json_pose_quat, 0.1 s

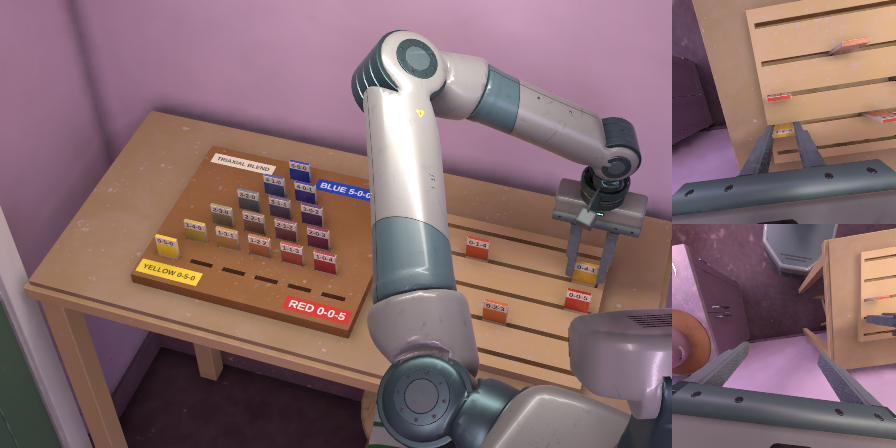R 681 -21 241, 0 0 -100, 0 100 0, 128. L 583 267 63, 0 0 -100, -28 96 0, 37. Base. Camera -500 -86 1316, 54 43 -72, 59 -81 -3
{"right": {"position": [0.681, -0.021, 0.241], "rotation": [0.001, 0.000, -1.000, 0.001], "gripper": 0.128}, "left": {"position": [0.583, 0.267, 0.063], "rotation": [0.001, -0.143, 0.990, 0.002], "gripper": 0.037}, "base": [0.000, 0.000, 0.000]}

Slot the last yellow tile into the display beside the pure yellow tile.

{"left": {"position": [0.584, 0.267, 0.065], "gripper": 0.029}}
